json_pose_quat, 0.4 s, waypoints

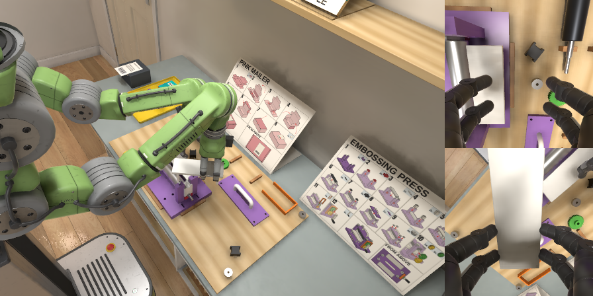R 462 -209 232, 0 0 -100, 66 75 0, 49, tips 18 -33 146, 18 33 146, -18 32 146, -18 -33 146. L 522 -36 127, 3 2 -100, 100 -1 3, 66, tips 19 41 146, 18 -41 146, -18 -41 147, -18 41 146. Base. Camera 119 -595 895, 47 48 -74, 78 -63 9
{"right": {"position": [0.462, -0.209, 0.232], "rotation": [0.000, -0.354, -0.935, 0.002], "gripper": 0.049, "thumb": [0.018, -0.033, 0.146], "index": [0.018, 0.033, 0.146], "middle": [-0.018, 0.032, 0.146], "ring": [-0.018, -0.033, 0.146]}, "left": {"position": [0.522, -0.036, 0.127], "rotation": [0.002, 0.709, 0.705, 0.015], "gripper": 0.066, "thumb": [0.019, 0.041, 0.146], "index": [0.018, -0.041, 0.146], "middle": [-0.018, -0.041, 0.147], "ring": [-0.018, 0.041, 0.146]}, "base": [0.000, 0.000, 0.000]}

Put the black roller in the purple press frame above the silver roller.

{"right": {"position": [0.413, -0.124, 0.245], "rotation": [0.003, -0.550, -0.835, -0.002], "gripper": 0.034, "thumb": [0.018, -0.018, 0.142], "index": [0.018, 0.009, 0.140], "middle": [-0.018, 0.011, 0.140], "ring": [-0.018, -0.011, 0.140]}, "left": {"position": [0.557, 0.011, 0.119], "rotation": [-0.005, 0.709, 0.705, 0.008], "middle": [-0.018, -0.041, 0.146]}}
